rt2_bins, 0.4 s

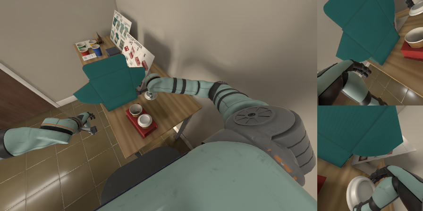R 490 -205 938, 0 0 -100, 95 -31 0, 62, tips 13 1 105, 17 76 106, 3 76 106. L 403 140 978, 0 -1 -100, -99 16 0, 70, tips 12 2 105, 18 -80 105, 3 -80 105. Base. Head -28 54. Camera 78 -35 1457, 48 -28 -83, -47 -88 2

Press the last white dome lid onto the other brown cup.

0 106 202 133 127 127 132 105 128 128 128 128 128 128 128 128 128 128 128 128 128 128 128 35 128 128 128 128 128 128 128 128 128 128 128 128 128 128
